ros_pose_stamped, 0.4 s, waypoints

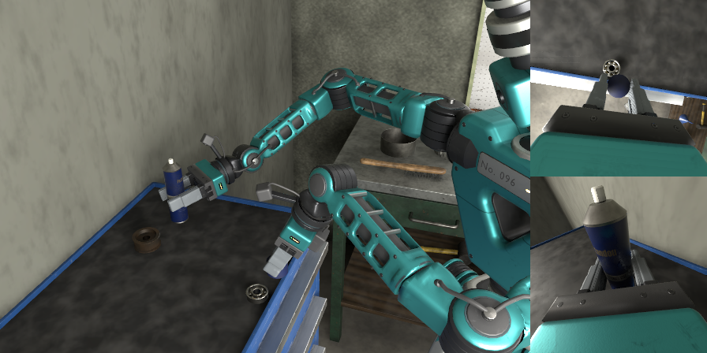R 604 -449 79, 97 15 -17, 15 -99 0, 44. L 478 -142 87, 34 -34 -88, -70 -71 0, 38. Camera 760 530 698, -32 -80 -51, -92 39 -4
right_pose: {position: {x: 0.6043, y: -0.4493, z: 0.0792}, orientation: {x: -0.764, y: -0.057, z: -0.640, w: 0.050}}
right_gripper: {position: 0.0443}
left_pose: {position: {x: 0.4779, y: -0.1420, z: 0.0875}, orientation: {x: 0.897, y: -0.367, z: 0.228, w: 0.094}}
left_gripper: {position: 0.0384}

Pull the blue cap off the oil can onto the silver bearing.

right_pose: {position: {x: 0.6055, y: -0.4538, z: 0.0583}, orientation: {x: -0.764, y: -0.057, z: -0.640, w: 0.049}}
right_gripper: {position: 0.0330}
left_pose: {position: {x: 0.4778, y: -0.1410, z: 0.0855}, orientation: {x: 0.897, y: -0.366, z: 0.227, w: 0.093}}
left_gripper: {position: 0.0280}
